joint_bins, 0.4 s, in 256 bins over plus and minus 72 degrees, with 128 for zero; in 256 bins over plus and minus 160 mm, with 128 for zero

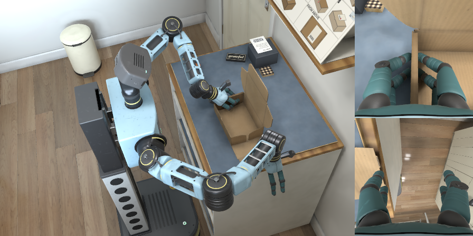R joints 118 55 -124 98 -81 82 -55, 489 -320 63, 0 -12 -99, 4 -99 12, 112, tips 19 -66 131, 19 66 131, -19 66 131, -19 -66 132. L joints 107 38 -121 129 -142 74 18, 497 113 46, 73 2 -68, 4 -100 0, 5, tips 18 11 130, 19 -10 129, -19 -10 129, -19 10 129. Torso joints 622. Base. Camera 70 -973 1422, 9 61 -78, 96 -26 -10

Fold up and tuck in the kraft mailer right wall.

128 128 128 128 128 128 128 255 128 128 128 128 128 128 128 128 128 128 128 128 128 128 128 128 128 128 128 0 128 128 128 128 128 128 128 128 128 128 128 128 128 128 128 128
